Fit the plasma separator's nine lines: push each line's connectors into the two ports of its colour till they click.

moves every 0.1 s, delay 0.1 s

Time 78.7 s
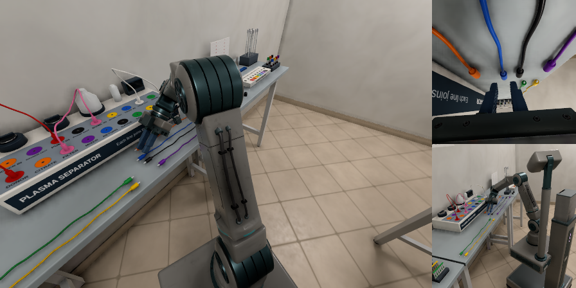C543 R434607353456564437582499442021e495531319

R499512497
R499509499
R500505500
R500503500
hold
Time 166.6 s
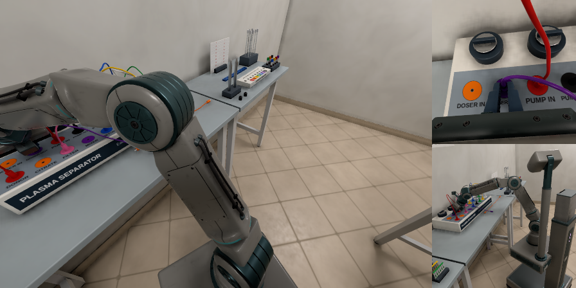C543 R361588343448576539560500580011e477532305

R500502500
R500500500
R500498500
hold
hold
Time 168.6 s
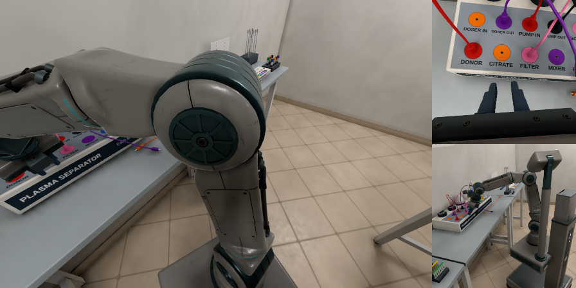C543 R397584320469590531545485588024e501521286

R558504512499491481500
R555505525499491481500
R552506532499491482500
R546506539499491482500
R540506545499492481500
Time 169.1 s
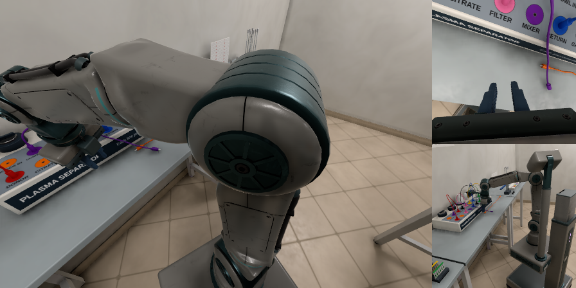C543 R424587332494596526524476594024e508520281

R532505551499492482500
R527506553500492482500
R522508552500492483500
R518513548500492483500
R513524534500492485500
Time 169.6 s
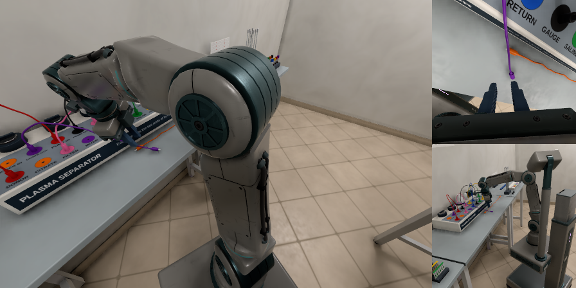C543 R438590357520595526502473596024e500523296

R507531517500493487500
R502523505500496492500
R501510501
R501501500
hold
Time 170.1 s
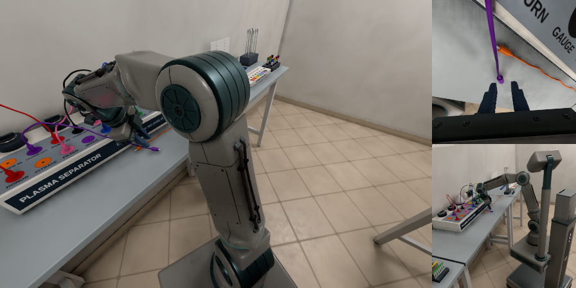C543 R440599361530591527493474596024e496525302

hold
hold
R505510501500497498500
R509520502500494497500
R510523502500494498500
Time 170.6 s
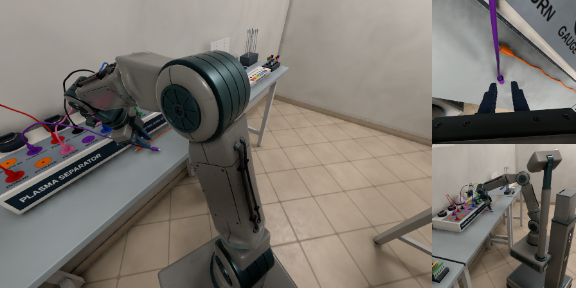C543 R442604362531591528487474596024e496525302

R507519502500497499500
R504514501
R501511500
hold
R500502500
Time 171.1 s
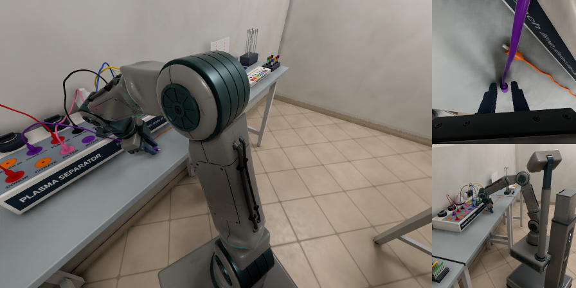C543 R444609362531590529486474596024e495525303

hold
hold
R500501500
R500500500500500500476
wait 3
R499497500500500502500
R493482498499504512500
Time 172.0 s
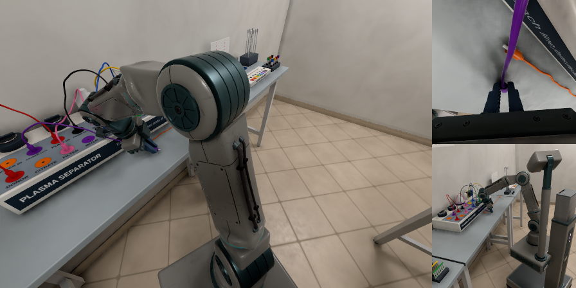C543 R444609362531591529486475596012e496525302

R485466494499508523500
R474460489499510530500
R465464485498510531500
R459468484498510532500
R457469483498510532500
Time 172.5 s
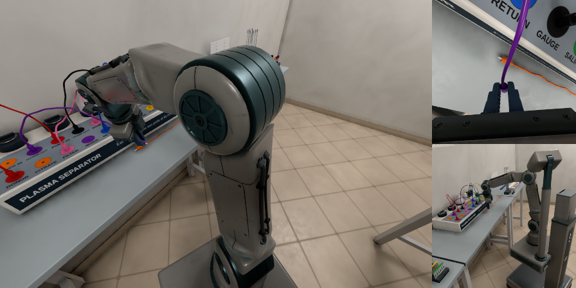C543 R432594357494597525510476596012e505521290

R457469483498511532500
R456471485498511532500
R453477491498510530500
R450485498498509528500
R452499508499507521500
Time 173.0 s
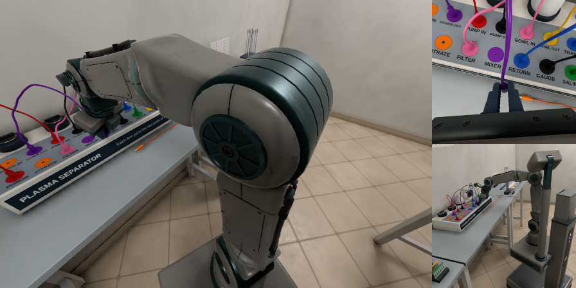C543 R409580351449582528538492592012e508520284

R459508513499505515500
R474509511500502508500
R490504505
R499500500
hold
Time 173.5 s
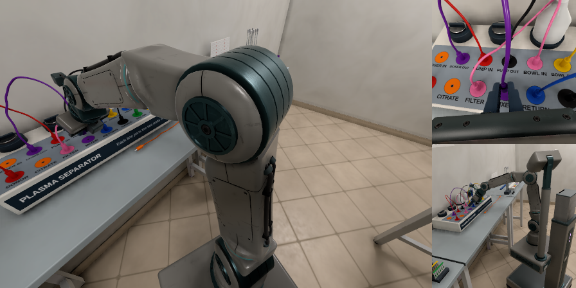C543 R395582355437571531544500590012e504521290

hold
hold
R499506501
R498511502
R499512502
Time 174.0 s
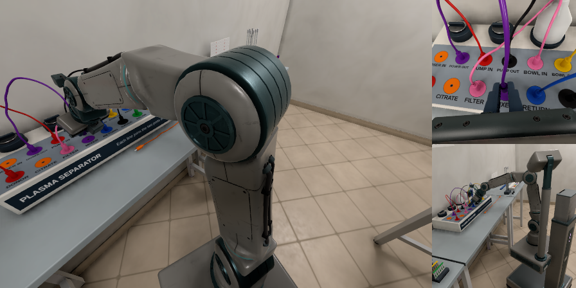C543 R394584355437571531544500590012e503521291

R500508501
R500506500
R500506500
R500505501
hold
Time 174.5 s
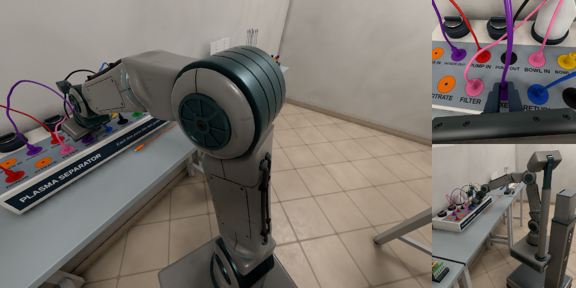C543 R394587356436571531543500590012e503522292

hold
R499507501
R499511500
R499514500
R499515501
R499514501
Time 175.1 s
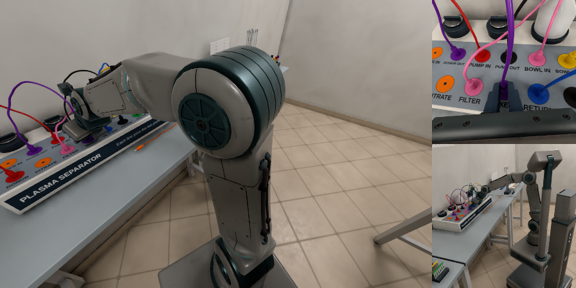C543 R394588356436570532544499590012e502522293

R499511501
R499507500
R500502500
R500500500
R500499500
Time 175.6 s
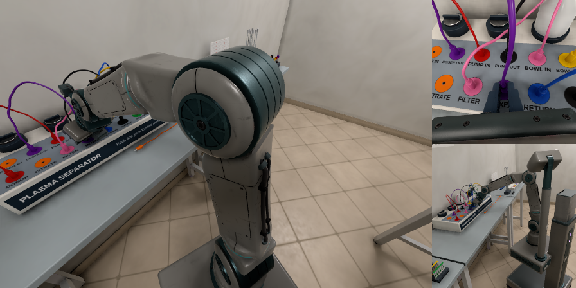C543 R394588355436571531544499590012e503522292

hold
hold
hold
R500500500
R500501500500500500510
R500501500500500500509
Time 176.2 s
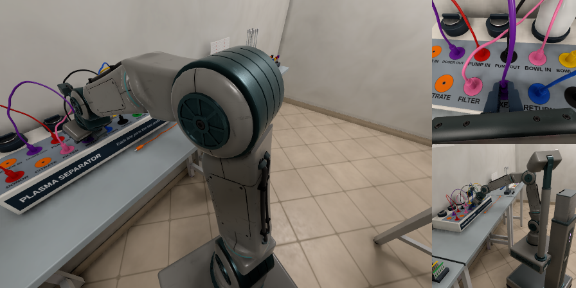C543 R394588355437571531543500590022e503522292

R503500499499501500500
R518490492496506500500
R535480485493512499500
R546474481491516498500
R549478482488519498500
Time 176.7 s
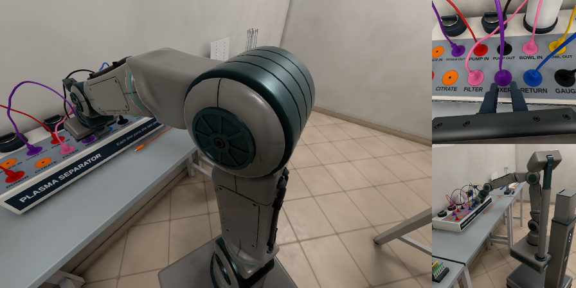C543 R408581350443575534558508581021e510520281

R551484485486523498500e520501457
R552488487484527497500
R548494492483528497500
R542499496482528497500
R532505503482529497500
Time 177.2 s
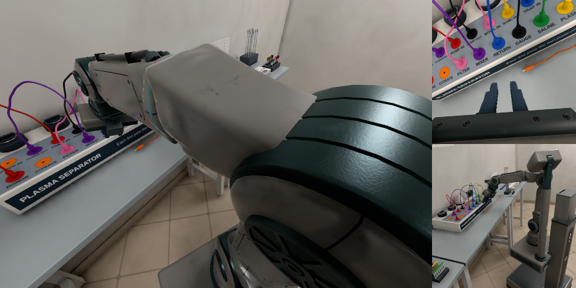C543 R432577345462586533588523541021e517521264

R520510510482529497500
R508515518482529497500
R499518523482528497500
R491522527483528497500
R486524530483528497500
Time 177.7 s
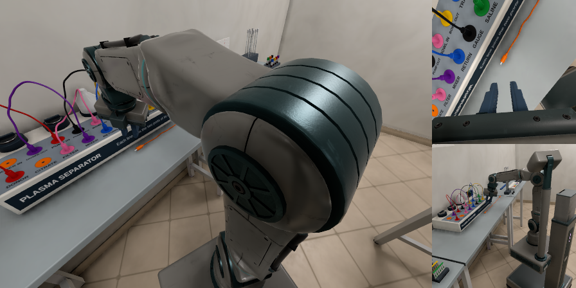C543 R434584354479595521597523491021e510520281

R483527530483528498500
R484530527483528498500
R489536517485526498500
R495537508488521498500
R499525502493513499500
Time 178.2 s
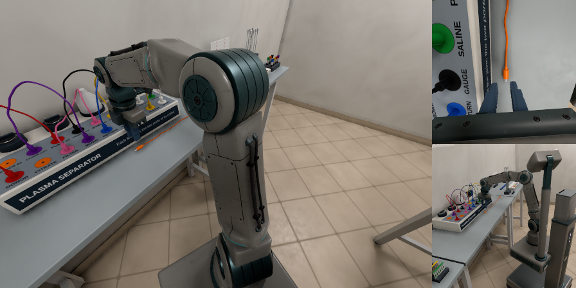C543 R428600364489599502582510444021e501526308

hold
R500501500
hold
R500501500
R500508500502498503500
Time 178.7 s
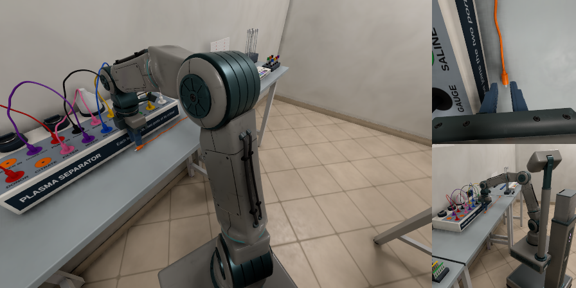C543 R428603365489599500580509440021e500526310

R500516501504496506500
R501519501503496505500
R502516500500498503500
R506509496494499503500
R511502492487499505500
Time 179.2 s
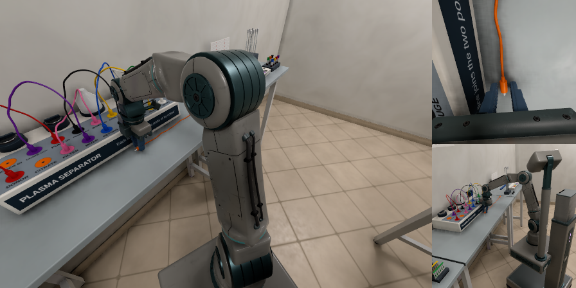C543 R429610364482598500581515444021e502526309

R515499490483499507500
R515499489483499508500
R515499489483498508500
R514499490483498508500
R509499495482498508500
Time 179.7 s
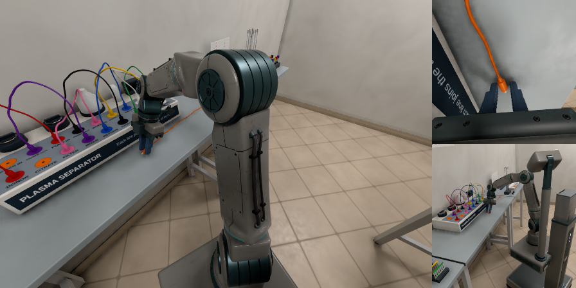C543 R436610359469591471581509442021e508527313

R504498498482498507500e509511528
R501499501482498507500
R501500501483499507500
R500500501483499508500
R500500501484499507500
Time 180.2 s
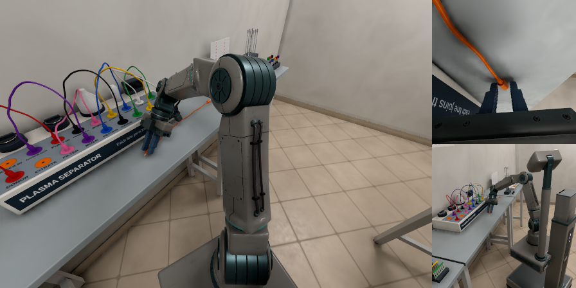C543 R437610358459573445582502443021e511533328

R501502501489499505500
R500504499
R500504499
hold
hold
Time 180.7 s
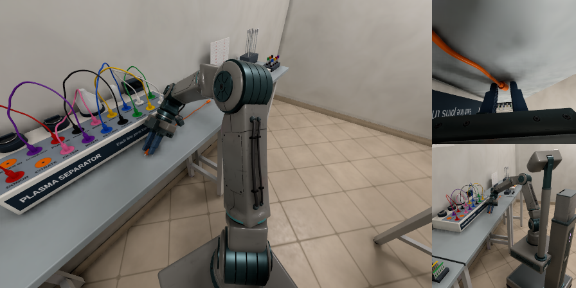C543 R437610359456565437582500443021e512536333

R497501502
R495500504
hold
R498501501501500500479
hold
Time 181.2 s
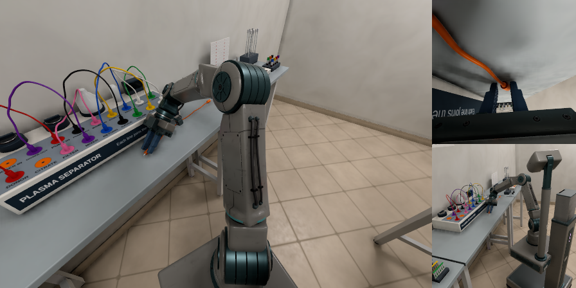C543 R436610360457565438582500443016e511537334

hold
hold
R500498500501500499500
R502482497504499498500
R503465491509497498500
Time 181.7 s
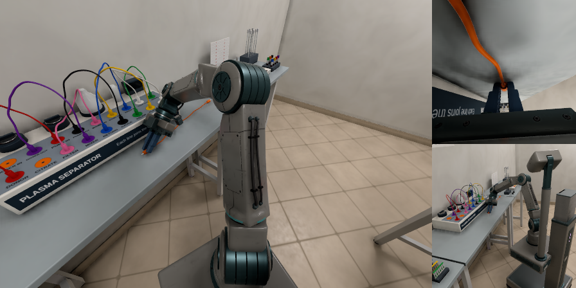C543 R436606359458568440583501444012e511536331

R496465477513495497500
R485477463514495496500
R477489453513495496500
R474495450513496496500
R473500450513496496500
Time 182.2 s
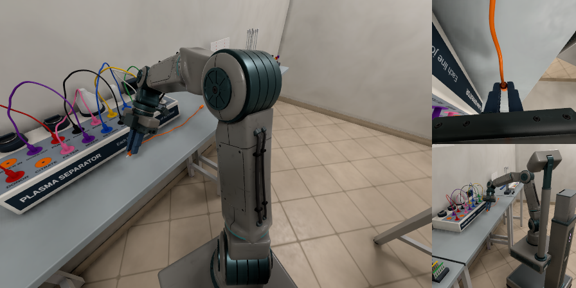C543 R428597341467582453587507451012e508525309

R472500449512496497500
R473500450512496497500
R473499450512496497500
R473499450513496497500
R473499450513496497500
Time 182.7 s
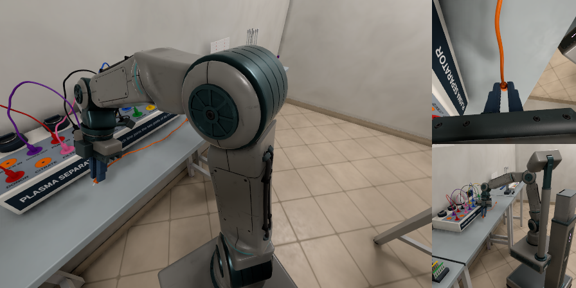C543 R414597316475592471591512460012e504522294

R473499450512496496500
R473499450512496496500
R473499450512495497500
R472497450513495497500
R471496452513495496500e466510512
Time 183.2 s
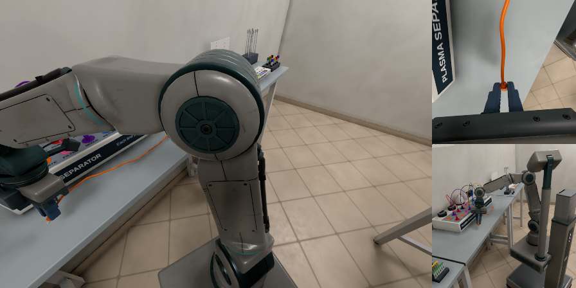C543 R400596291483598491595514471012e496523293

R469493455515495496500e456514510
R465486464518494496500
R463478475520494495500
R467471501519494495500
R473466527518494495500
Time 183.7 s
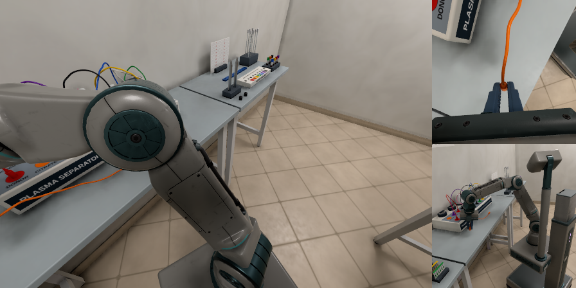C543 R381586278492597523598512486012e471532294

R475466545516495496500
R473472549515495496500
R467482549514495496500
R462490548514495497500
R458499545514495497500
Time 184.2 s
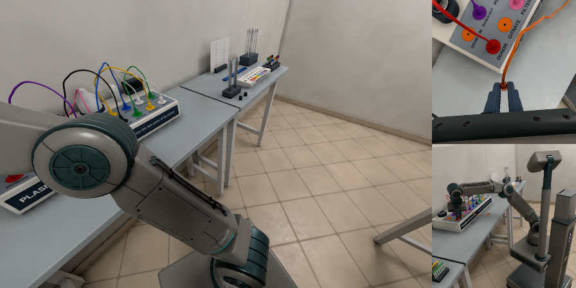C543 R367575299495590543600508495012e453544291

R459505544514495497500
R467510545513495497500
R476513547513496497500
R487512548512496497500
R493513544510496498500e501501521
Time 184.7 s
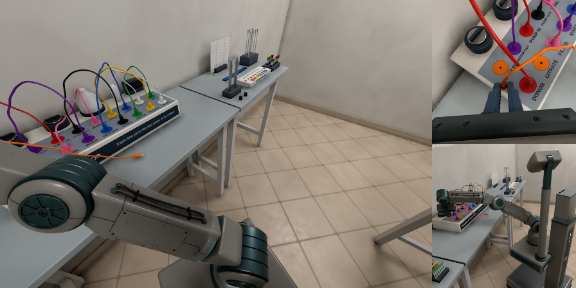C543 R353580321497579562600502503012e438560289

R498508529506497499500
R500503512
hold
hold
hold
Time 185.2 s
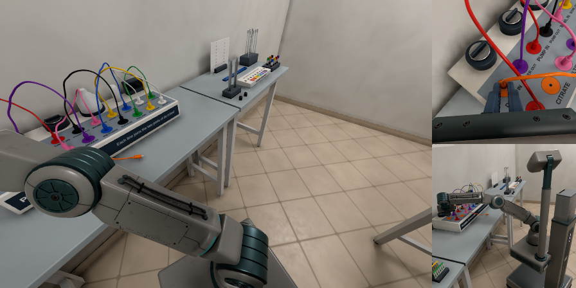C543 R352582329496575566600500506012e440559293

hold
R500502502
R499505504
R499507504
R499507502
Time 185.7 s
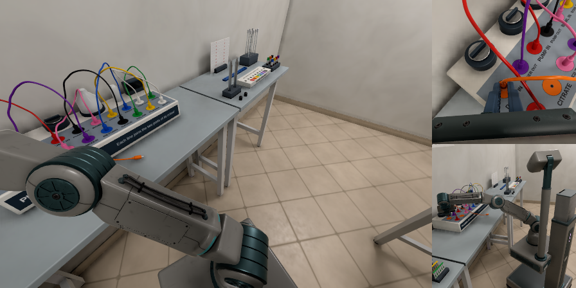C543 R352584330496575565600500506011e440559294

R500506501
R500507500
hold
hold
hold
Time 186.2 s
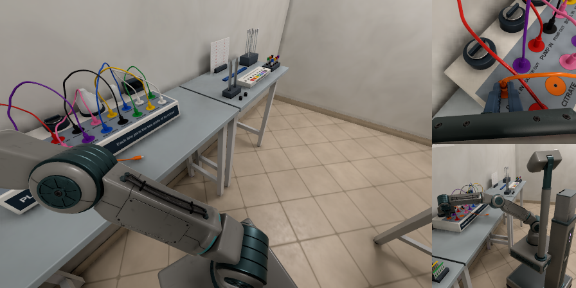C543 R351585330495575566600501506012e440559295

R500506501
R500510501
R500513501
R500514501
R500512501
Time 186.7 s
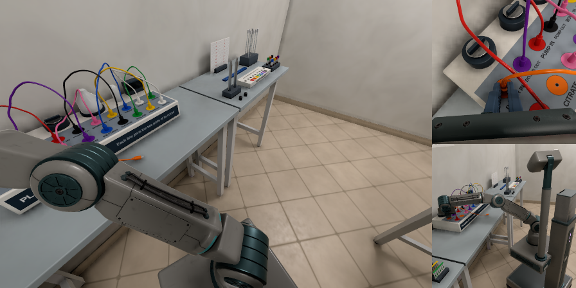C543 R351587330495574567600501506012e441558296

hold
R500506501498501498500
R500502500
R500500500
R501498500
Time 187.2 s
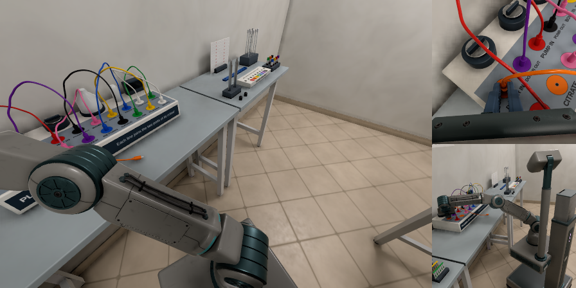C543 R351587330496575566600500505011e440559295

hold
hold
R500500500
R500501500500500500510
hold
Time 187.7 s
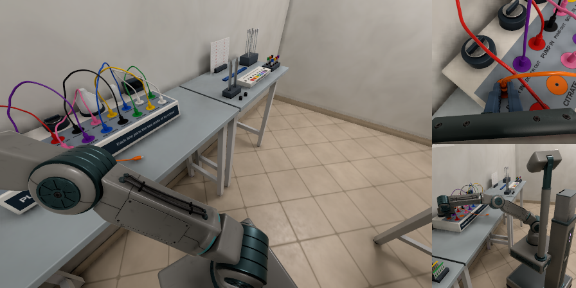C543 R351587330496576565600500505019e440560295

hold
hold
R501500497500500500503
R501494481500497498500
R504487462499493496500
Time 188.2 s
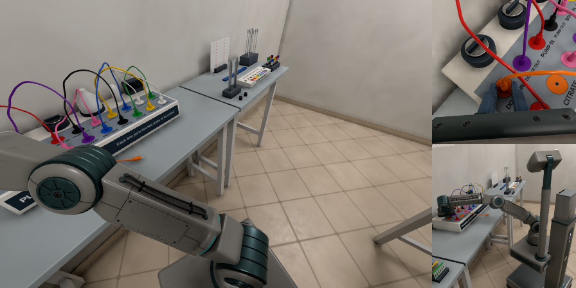C543 R352587327496576565600499507024e440559293

R510483451498489493500
R519484453497487491500
R529488458497484490500
R537491462496482488500e536464506
R546493470496479487500e542463512
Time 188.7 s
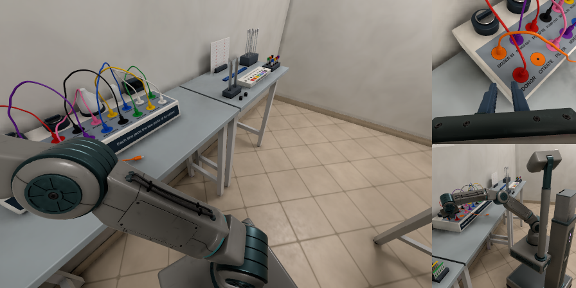C543 R364580303493580560592482535024e451546290

R549496478495478485500e546465512
R553499490495477485500e552467511
R553502502495477485500e554469510
R552505514495477485500
R550506522495478485500
